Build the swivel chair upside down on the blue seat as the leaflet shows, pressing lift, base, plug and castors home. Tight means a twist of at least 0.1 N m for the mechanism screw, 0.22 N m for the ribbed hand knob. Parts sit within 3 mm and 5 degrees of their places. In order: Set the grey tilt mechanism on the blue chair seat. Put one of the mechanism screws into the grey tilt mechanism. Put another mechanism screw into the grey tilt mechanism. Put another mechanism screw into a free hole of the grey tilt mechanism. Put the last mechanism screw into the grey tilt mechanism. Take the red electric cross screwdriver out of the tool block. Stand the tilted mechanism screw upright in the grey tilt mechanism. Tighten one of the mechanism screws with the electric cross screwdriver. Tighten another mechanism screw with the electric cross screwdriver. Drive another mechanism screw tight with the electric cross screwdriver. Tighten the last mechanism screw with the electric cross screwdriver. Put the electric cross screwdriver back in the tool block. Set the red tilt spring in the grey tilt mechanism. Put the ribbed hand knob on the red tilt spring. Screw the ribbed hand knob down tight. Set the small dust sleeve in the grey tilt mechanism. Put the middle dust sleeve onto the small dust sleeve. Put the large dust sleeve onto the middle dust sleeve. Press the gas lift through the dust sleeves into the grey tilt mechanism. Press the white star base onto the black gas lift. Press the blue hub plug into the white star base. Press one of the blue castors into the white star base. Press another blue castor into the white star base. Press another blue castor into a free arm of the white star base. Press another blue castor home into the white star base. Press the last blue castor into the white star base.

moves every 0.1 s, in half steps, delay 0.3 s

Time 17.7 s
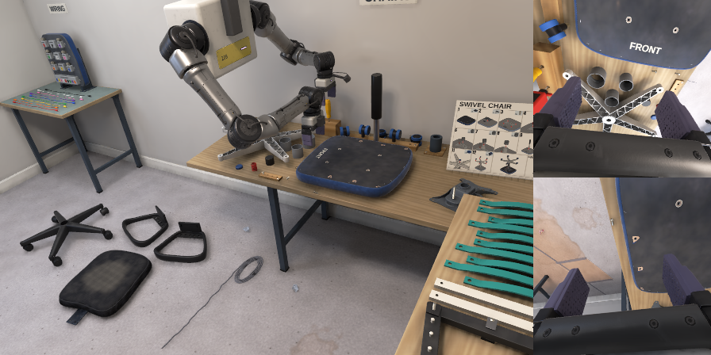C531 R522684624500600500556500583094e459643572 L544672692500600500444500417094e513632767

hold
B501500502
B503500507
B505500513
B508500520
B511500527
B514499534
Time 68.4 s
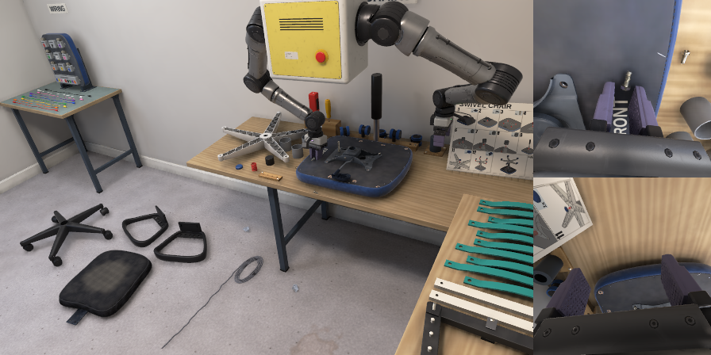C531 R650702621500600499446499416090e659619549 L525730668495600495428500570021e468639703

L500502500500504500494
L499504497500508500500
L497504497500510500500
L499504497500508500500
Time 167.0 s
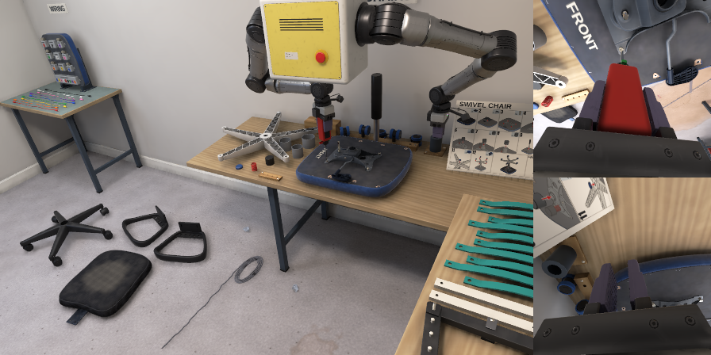C531 R653705637500600499446499416018e671604579 L536689655500600499544499410042e470639704

hold
hold
hold
hold
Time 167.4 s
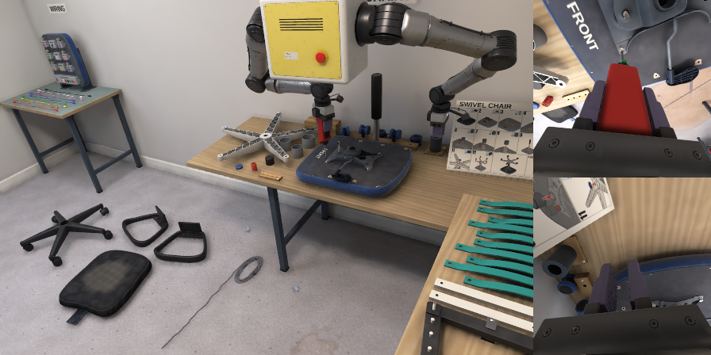C531 R653705637500600499446499416018e671604579 L536689655500600499544499410042e470639703

hold
hold
hold
hold
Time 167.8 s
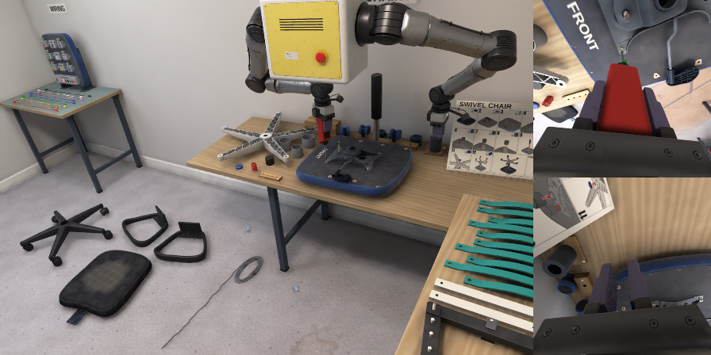C531 R653705637500600499446499416018e671604579 L536689655500600499544499410042e470639703

hold
hold
hold
L500510500
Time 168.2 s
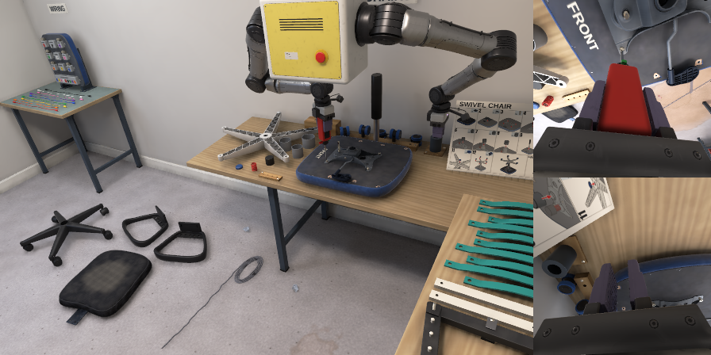C531 R653705637500600499446499416018e671604579 L536689655500600499544499410042e470639703

hold
L500508500
hold
hold
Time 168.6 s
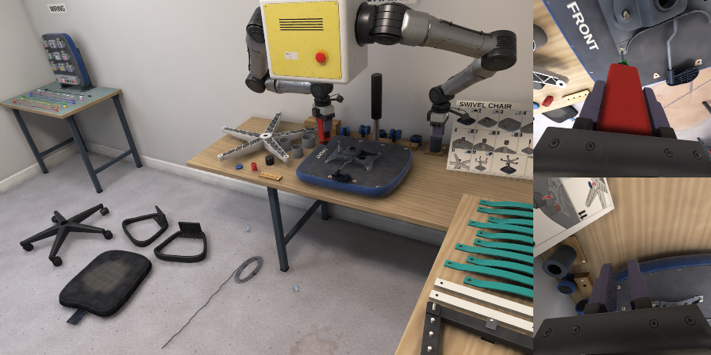C531 R653705637500600499446499416018e671604579 L536689655500600499544499410042e470639703

hold
hold
hold
hold
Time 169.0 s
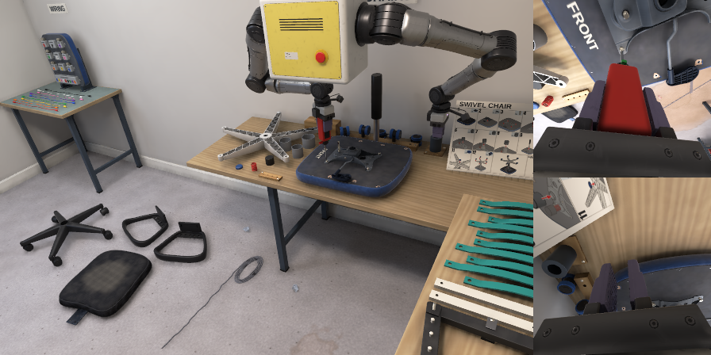C531 R653705637500600499446499416018e671604579 L536689655500600499544499410042e470639703

hold
hold
hold
hold
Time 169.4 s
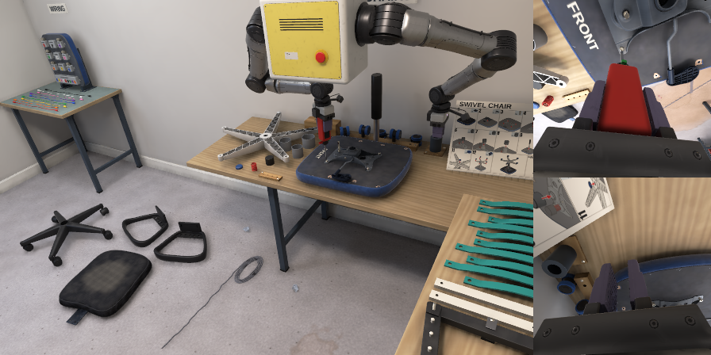C531 R653705637500600499446499416018e671604579 L536689655500600499544500410042e471639703

hold
hold
hold
hold
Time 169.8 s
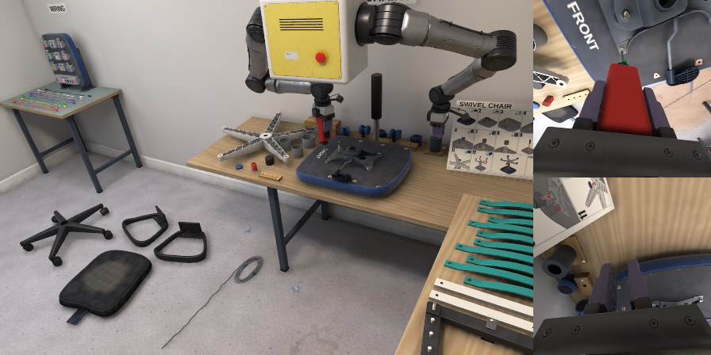C531 R653705637500600499446499416018e671604579 L536689655500600499544500410042e471639703

hold
hold
hold
hold
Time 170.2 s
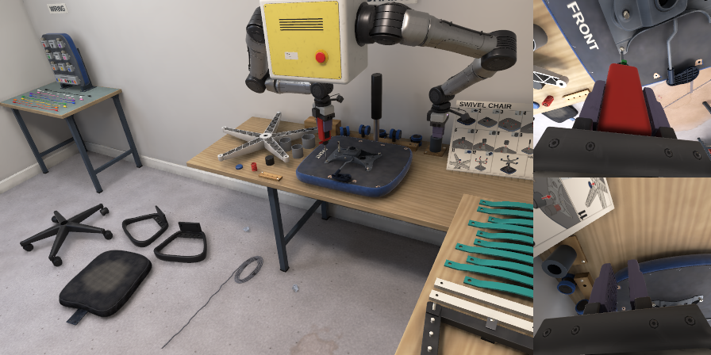C531 R653705637500600499446499416018e671604579 L536689655500600499544500410042e471639703

hold
hold
hold
hold
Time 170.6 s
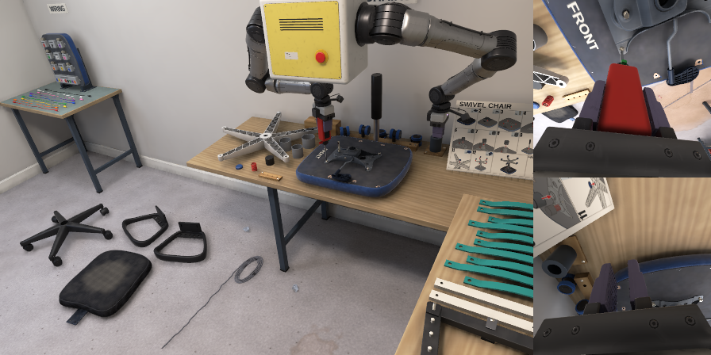C531 R653705637500600499446499416018e671604579 L536689655500600499544500410042e471639703

hold
hold
hold
hold
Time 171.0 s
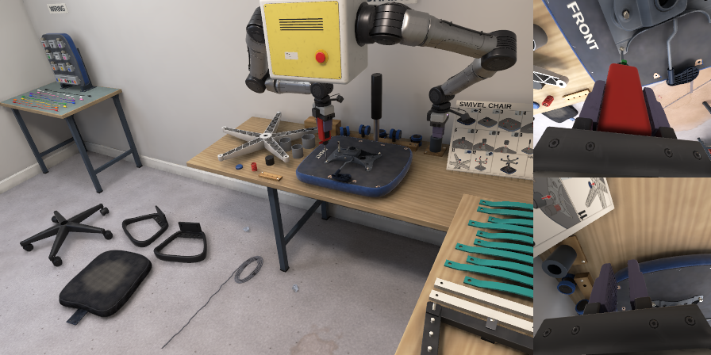C531 R653705637500600499446499416018e671604579 L536689655500600499544500410042e471639703

hold
L500502500501492498500
L500496500501486498500
L499488502
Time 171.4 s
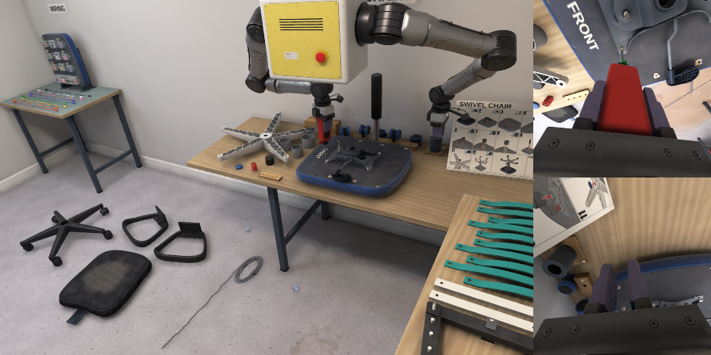C531 R653705637500600499446499416018e671604579 L536689655500600499544500410042e471639703

L499480502
L501476503
L502472501
L500464500
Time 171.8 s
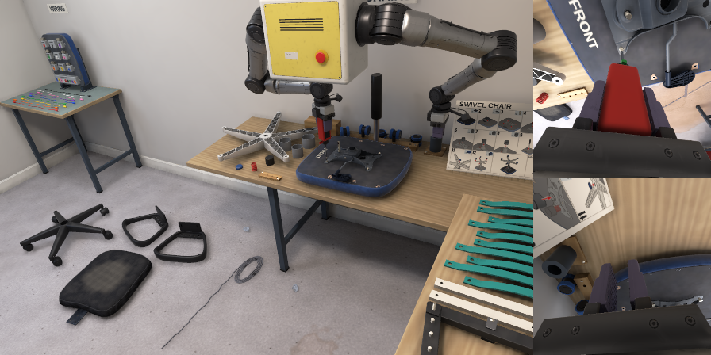C531 R653705637500600499446499416018e671604579 L536688655500600500549499413042e470640703

L500460500
L500466500
L500474500
L500486500
